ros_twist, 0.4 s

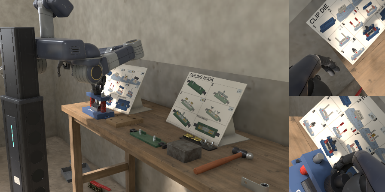R 411 114 143, 1 -2 -100, 97 23 0, 32, tips 7 23 123, 26 69 125, 6 73 125, -10 42 56, -22 41 51. L 448 450 203, 0 0 -100, -91 42 0, 70, tips 15 -4 125, 24 -89 126, 7 -89 126, -10 -40 66, -22 -39 59. Base. Camera -814 -1274 526, 75 63 -22, 64 -77 0

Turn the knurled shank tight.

right_twist: {linear: {x: -0.001, y: -0.001, z: 0.002}, angular: {x: 0.01, y: -0.01, z: -0.10}}
right_gripper: {position: 0.018}
right_thumb: {thumb_x: 0.014, thumb_y: 0.004, thumb_z: -0.001}
right_index: {index_x: -0.003, index_y: -0.002, index_z: -0.002}
right_middle: {middle_x: 0.000, middle_y: -0.003, middle_z: -0.002}
right_ring: {ring_x: 0.000, ring_y: 0.000, ring_z: 0.000}
right_little: {little_x: 0.000, little_y: 0.000, little_z: 0.000}
left_twist: {linear: {x: 0.001, y: -0.001, z: 0.000}, angular: {x: 0.00, y: 0.00, z: 0.00}}
left_gripper: {position: 0.071}
left_thumb: {thumb_x: 0.000, thumb_y: 0.000, thumb_z: 0.000}
left_index: {index_x: 0.000, index_y: 0.000, index_z: 0.000}
left_middle: {middle_x: 0.000, middle_y: 0.000, middle_z: 0.000}
left_ring: {ring_x: 0.000, ring_y: 0.000, ring_z: 0.000}
left_little: {little_x: 0.000, little_y: 0.000, little_z: 0.000}
cmd_vel: {linear: {x: 0.000, y: 0.000}, angular: {z: 0.000}}
